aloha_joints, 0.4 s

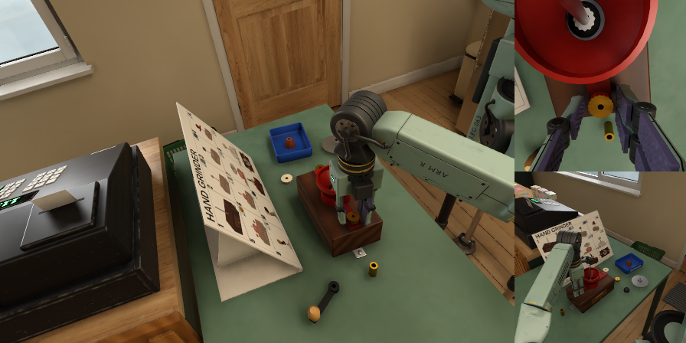R joints -53 105 68 115 67 103 43, 625 -53 107, 0 0 -100, -94 35 0, 34. Torso joints 557. Base. Camera 915 273 672, -23 -69 -69, -87 46 -17
[-0.928, 1.829, 1.189, 2.004, 1.168, 1.790, 0.757, 0.28, 0.557, 0.000, 0.000, 0.000]

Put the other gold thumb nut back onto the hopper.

[-0.918, 1.885, 1.118, 1.961, 1.093, 1.838, 0.743, 0.28, 0.557, 0.000, 0.000, 0.000]
